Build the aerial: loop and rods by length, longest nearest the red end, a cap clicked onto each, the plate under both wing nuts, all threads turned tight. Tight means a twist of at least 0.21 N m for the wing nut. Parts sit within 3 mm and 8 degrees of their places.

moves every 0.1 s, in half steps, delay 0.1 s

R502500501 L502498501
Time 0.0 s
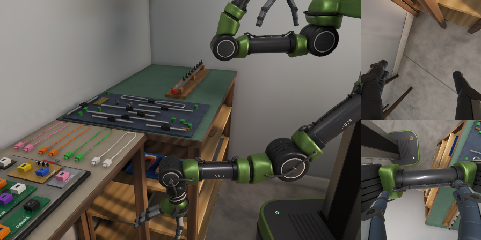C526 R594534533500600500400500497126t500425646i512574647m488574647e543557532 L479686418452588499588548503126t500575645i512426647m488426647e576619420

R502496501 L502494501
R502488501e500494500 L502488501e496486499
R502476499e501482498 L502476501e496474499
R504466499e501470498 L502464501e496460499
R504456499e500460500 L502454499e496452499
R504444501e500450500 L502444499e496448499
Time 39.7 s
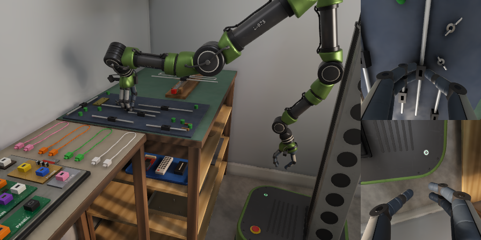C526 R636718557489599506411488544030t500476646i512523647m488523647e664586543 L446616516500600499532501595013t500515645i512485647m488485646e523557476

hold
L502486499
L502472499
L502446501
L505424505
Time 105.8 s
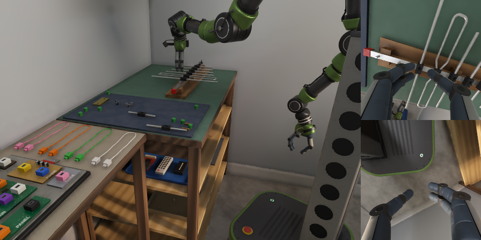C526 R644683539491599509425487565030t500476646i512523647m488523647e668551520 L499593589500600500510500600024t500521645i512480647m488480647e544535503

hold
hold
hold
hold
hold
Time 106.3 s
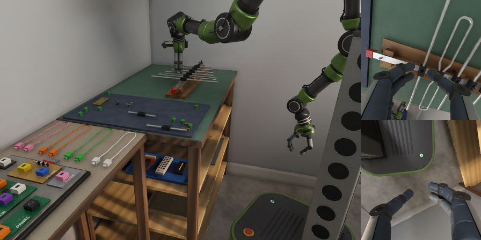C526 R644684540491599508425488565030t500476646i512523647m488523647e668551519 L498594589500600499509501600024t500521645i512480647m488480647e544535499

hold
hold
hold
hold
hold
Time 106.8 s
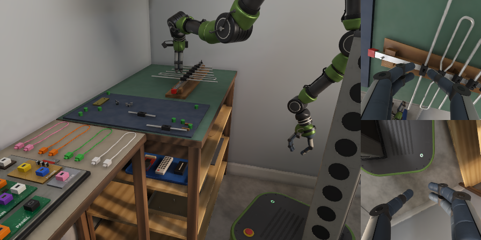C526 R644684539491599508425488565030t500476646i512523647m488523647e668551518 L498594588500600500509500600024t500521645i512480647m488480647e544535499

hold
L500496484
L498496468
L494498443500502500500
L491500417
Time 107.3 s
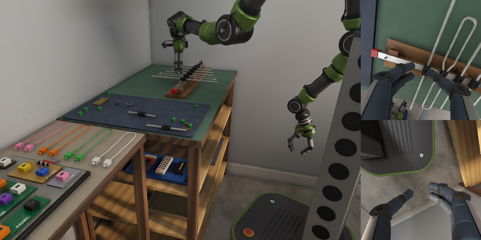C526 R644684539491599508425488565030t500476646i512523647m488523647e668551518 L498593585500600500509500600024t500521645i512480647m488480647e545536497

L488500387500504500500
L486500366500506500500
L485500353500508500500
L484500349500508500500
L484500347498508499500
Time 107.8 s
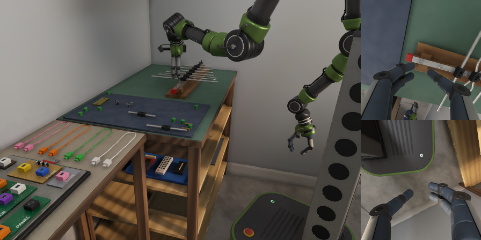C526 R644684539491599508425488565030t500476646i512523647m488523647e668551518 L495593558499600500514500599024t500521645i512480647m488480647e550546480

L484500347498508499500
L484500349498508499500
L484500349500508500500
L484500347498508499500
L484500347498510499500
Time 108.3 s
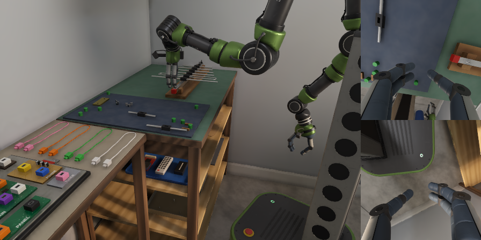C526 R644684539491599508425488565030t500476646i512523647m488523647e668551518 L491594524500600501520499598024t500521645i512480647m488480647e559552463

L482500346498508499500
L482500346498508499500
L482500346498508499500
L484504349498508499500
L486524366498506499500
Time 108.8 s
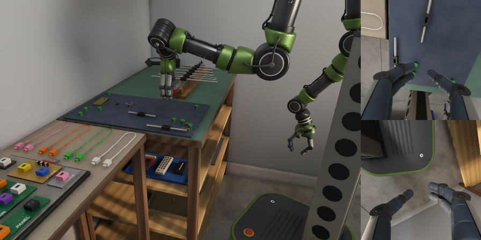C526 R644683539491599508425488565030t500476646i512523647m488523647e668551518 L487594489500600501526499597024t500521645i512480647m488480647e565554454

L488546389498506499500
L492562428
L495562464
L499548487
L501530498
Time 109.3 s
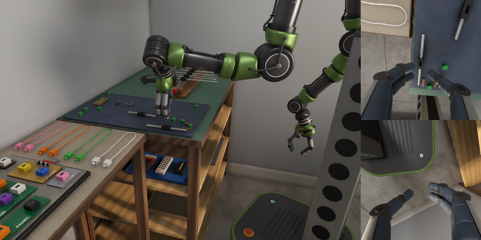C526 R644683539491599508425488565030t500476646i512523647m488523647e668551518 L485605471500600501529499596024t500521645i512480647m488480647e566554452

L502514499
hold
hold
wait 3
L501498502
hold
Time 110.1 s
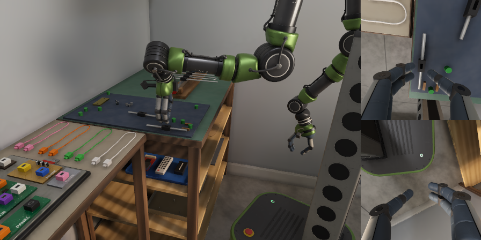C526 R644683539491599508425488565030t500476646i512523647m488523647e668551518 L485607470500600500529500596024t500521645i512480647m488480647e566554452

L501498502
hold
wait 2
L500508500
L500518500
L500526500
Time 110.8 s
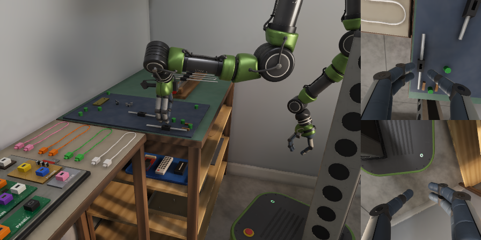C526 R644683539491599508425488565030t500476646i512523647m488523647e668551518 L485608471500600500529500596024t500521645i512480647m488480647e566554452

L502530499
L502530499
L502526499
L502516501
L502510501
